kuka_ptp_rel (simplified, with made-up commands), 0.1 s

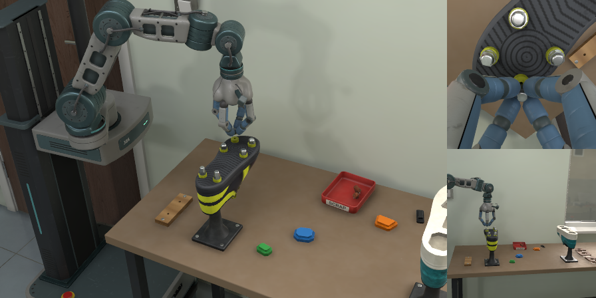R joints 60 -77 22 83 0 75 -157, 541 -26 242, -1 0 -100, -99 11 1, 12, tips 0 -15 157, 16 0 157, 0 16 157, -15 0 157. Torso joints 564. Base. Camera 1162 -1353 1157, -37 74 -56, 91 41 -5

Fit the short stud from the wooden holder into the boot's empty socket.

PTP_REL {A1 0.09, A2 -0.05, A3 0.06, A4 0.21, A5 0.01, A6 -0.28, A7 -0.05}
GRIP(0.0)
